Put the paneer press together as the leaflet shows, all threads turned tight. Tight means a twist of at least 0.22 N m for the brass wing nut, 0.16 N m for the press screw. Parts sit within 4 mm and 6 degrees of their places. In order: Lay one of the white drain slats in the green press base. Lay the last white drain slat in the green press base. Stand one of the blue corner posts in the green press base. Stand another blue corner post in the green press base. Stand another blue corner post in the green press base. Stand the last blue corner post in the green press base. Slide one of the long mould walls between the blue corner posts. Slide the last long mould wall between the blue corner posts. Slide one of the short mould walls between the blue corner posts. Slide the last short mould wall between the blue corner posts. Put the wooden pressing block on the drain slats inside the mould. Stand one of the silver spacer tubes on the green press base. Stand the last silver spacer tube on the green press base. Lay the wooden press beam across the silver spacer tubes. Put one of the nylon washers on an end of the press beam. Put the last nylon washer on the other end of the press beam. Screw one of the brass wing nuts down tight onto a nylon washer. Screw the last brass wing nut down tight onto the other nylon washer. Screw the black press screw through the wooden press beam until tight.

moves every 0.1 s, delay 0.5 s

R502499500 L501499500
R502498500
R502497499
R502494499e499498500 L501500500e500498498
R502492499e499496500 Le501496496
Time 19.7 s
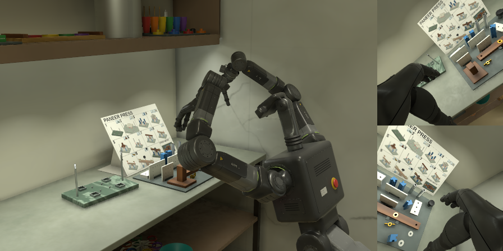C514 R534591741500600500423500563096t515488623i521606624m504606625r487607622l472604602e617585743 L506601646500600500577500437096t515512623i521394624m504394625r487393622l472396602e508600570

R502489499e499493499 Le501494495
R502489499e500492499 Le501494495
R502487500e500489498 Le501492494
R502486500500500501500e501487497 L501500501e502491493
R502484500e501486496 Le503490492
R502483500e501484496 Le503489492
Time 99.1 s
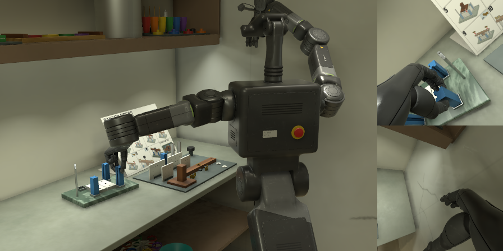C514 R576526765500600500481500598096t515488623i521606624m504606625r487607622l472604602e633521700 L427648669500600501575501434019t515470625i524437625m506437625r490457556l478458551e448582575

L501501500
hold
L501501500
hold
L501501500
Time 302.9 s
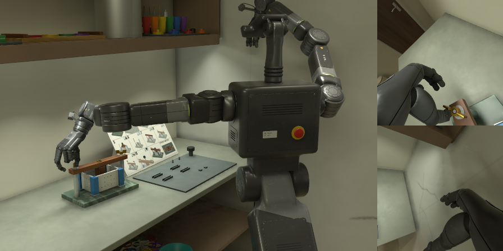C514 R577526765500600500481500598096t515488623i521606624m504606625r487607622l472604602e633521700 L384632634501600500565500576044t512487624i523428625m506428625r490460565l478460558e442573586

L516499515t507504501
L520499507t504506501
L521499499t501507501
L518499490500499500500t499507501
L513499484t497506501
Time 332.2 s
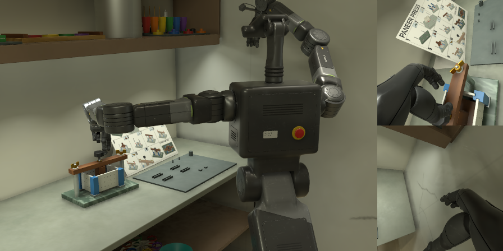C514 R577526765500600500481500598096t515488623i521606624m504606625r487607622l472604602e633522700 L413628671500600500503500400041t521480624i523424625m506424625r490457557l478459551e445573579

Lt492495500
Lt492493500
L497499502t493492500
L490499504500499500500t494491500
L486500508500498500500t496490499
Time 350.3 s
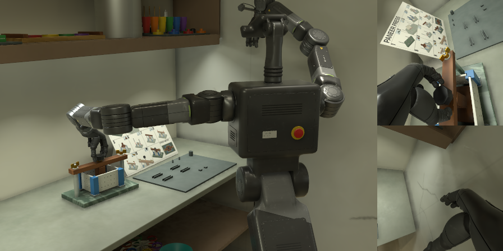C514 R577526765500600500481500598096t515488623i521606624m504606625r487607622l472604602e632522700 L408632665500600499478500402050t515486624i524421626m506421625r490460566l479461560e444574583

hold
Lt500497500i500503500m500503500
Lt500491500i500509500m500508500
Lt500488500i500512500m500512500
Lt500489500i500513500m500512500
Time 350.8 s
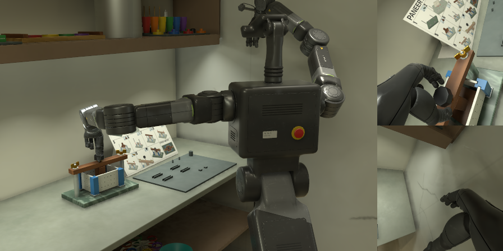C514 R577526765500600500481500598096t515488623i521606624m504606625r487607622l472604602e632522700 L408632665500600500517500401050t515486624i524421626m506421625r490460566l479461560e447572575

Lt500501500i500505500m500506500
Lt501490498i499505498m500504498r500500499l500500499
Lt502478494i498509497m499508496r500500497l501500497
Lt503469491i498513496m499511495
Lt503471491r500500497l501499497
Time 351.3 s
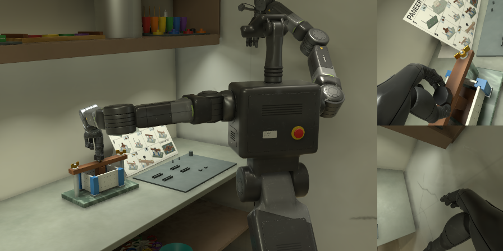C514 R577526765500600500481500598096t515488623i521606624m504606625r487607622l472604602e632522700 L408632665500600500517500401036t515480625i524429626m507429626r490460566l479461560e447572575

Lt503470491i498516496m500514495r500500497l501500497
L501499500500501500500t503471491r500500497l500500498
L501499500500509500500r500500497l500500498
L501499500500519500500
L501499500500525500500r500499497l500499498
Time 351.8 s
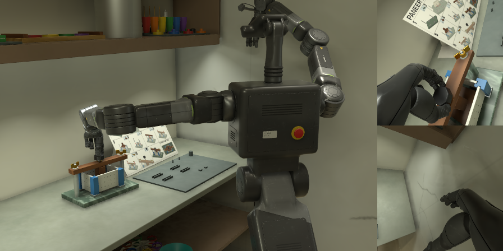C514 R577526765500600500481500598096t515488623i521606624m504606625r487607622l472604602e632522700 L408632665500600500517500401033t515478624i524430626m506430625r490460563l479461557e447572575

L502499500500526500500
L503499500500527501500t496471491l500499498
L503499500500526501500t494471491i499517495m500512496r499499499
L502498500500499500500
L502498499t488472491m501510496r499499499l500499499
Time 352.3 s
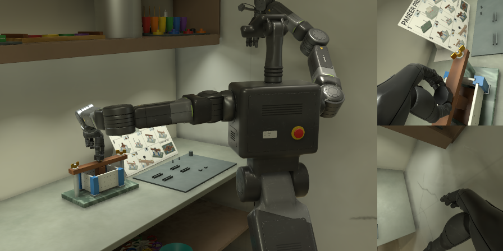C514 R576526765500600500481500598096t515488623i521606624m504606625r487607622l472604602e632522700 L408632665500600500501500400033t519478624i524430626m506431625r491460559l479460554e447573576

hold
hold
Lt490472491r500498499
Lt496475493i498515496m500510496r500499500
Lt495488498i499507499m500505499
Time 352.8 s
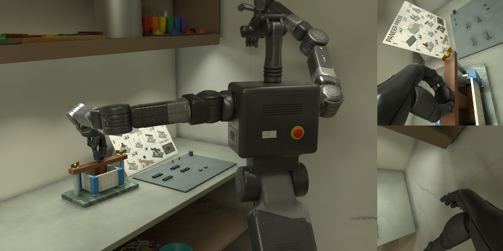C514 R576526765500600500481500598096t515488623i521606624m504606625r487607622l472604602e633522700 L407632666500600500479500402032t523478624i524430626m505433625r490459557l478459551e444574582

L501497500t499500500i500499500m500499500r500501500
Lt500501500r500501500
L501497500t499501500i500499500m500498500
L502496500t499502500i500498500m500498500
Lt499503500i500496500m500496500
Lt497508499i500491499m500491499r500501504l501502502
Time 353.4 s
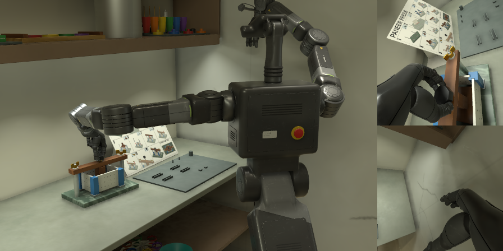C514 R577526765500600500481500598096t515488623i521606624m504606625r487607622l472604602e632522700 L407632665500600501482501402033t521478624i525430626m505432625r490457556l478458551e445574580

Lt496506500i499493500m501492500l501502505
Lt496503500i499496500r500501507l500501504
Lt497500500l499499504
L501498500t498499500r500500504l500501504
L501495499r500500502
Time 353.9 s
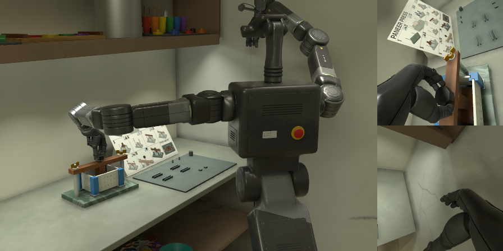C514 R577526765500600500481500598096t515488623i521606624m504606625r487607622l472604602e632522700 L408631665500600501481501402040t521482625i525426626m505428626r490458556l478458551e445574580

L503487499r500500502l501501503
L507478496t499504500i500497500m500496500
L518469491t499509500i500491500m500490500
L529463485t500513500i500487500m500487500
L539458480t500510500
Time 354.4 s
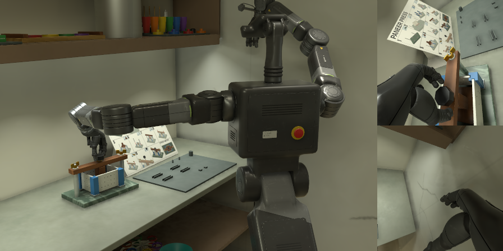C514 R576526765500600500481500598096t515488623i521606624m504606625r487607622l472604602e632522700 L408631665500600501481501402052t516487624i524419626m506420626r490460564l478460557e445574580

L543456477e516503471
L543461478
L538469481m500499500
L529482486
L519491490
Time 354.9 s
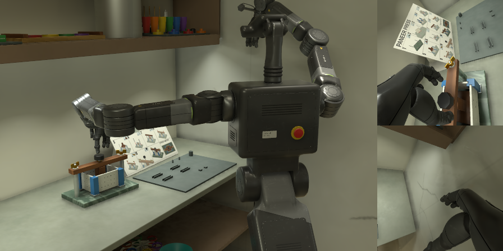C514 R576526765500600500481500598096t515488623i521606624m504606625r487607622l472604602e632522700 L413620663500600501481501402069t515495625i524410626m506411626r490460566l479461560e447573574

L510497496
hold
L502499501
hold
hold
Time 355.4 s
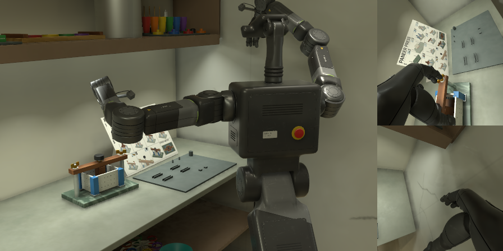C514 R577526765500600500481500598096t515488623i521606624m504606625r487607622l472604602e632522700 L432604654499600501481501402080t515501624i524406626m506406626r490460566l479461560e456574562

hold
hold
hold
hold
hold
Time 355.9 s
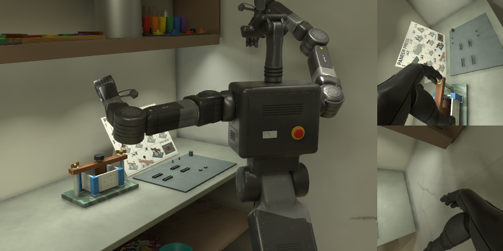C514 R576526765500600500481500598096t515488623i521606624m504606625r487607622l472604602e632522700 L435604653500600501481501402080t515501624i524406626m506406626r490460566l479461560e457574561

hold
hold
hold
hold
hold
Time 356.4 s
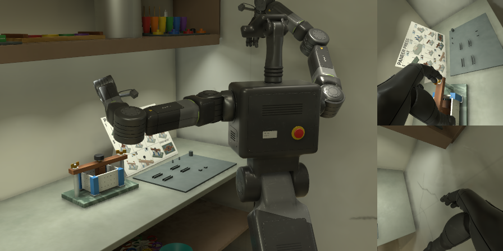C514 R577526765500600500481500598096t515488623i521606624m504606625r487607622l472604602e632522700 L435604652500600501481501402080t515501624i524406626m506406626r490460566l479461560e457574561

done
